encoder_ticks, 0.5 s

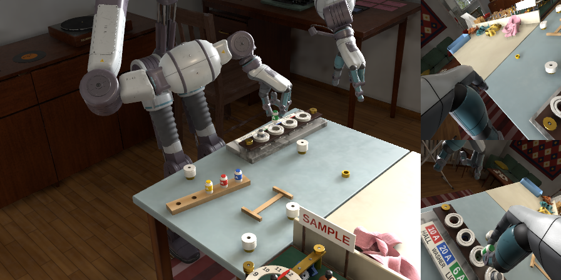R joints 44 39 -58 124 22 -78 47, 540 -42 899, 0 0 -100, 94 34 0, 8, tips 21 37 153, 24 74 155, 9 56 79. L joints 57 57 -63 113 43 -57 38, 642 213 921, 0 0 -100, -94 34 0, 84, tips 22 13 152, 22 -129 153, 9 -54 93. Torso joints 549. Base. Camera 1504 -1176 1673, -65 57 -51, 68 73 -6
2545,2496,1391,3461,2303,1165,2580,8,21,37,153,24,74,155,9,56,79,2701,2695,1327,3336,2539,1395,2477,84,22,13,152,22,-129,153,9,-54,93,549,0,0,2048

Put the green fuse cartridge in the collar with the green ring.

2536,2494,1387,3454,2293,1176,2581,0,22,46,151,25,66,153,9,56,79,2699,2695,1326,3334,2539,1396,2477,85,22,14,152,22,-130,153,9,-54,93,550,0,0,2048
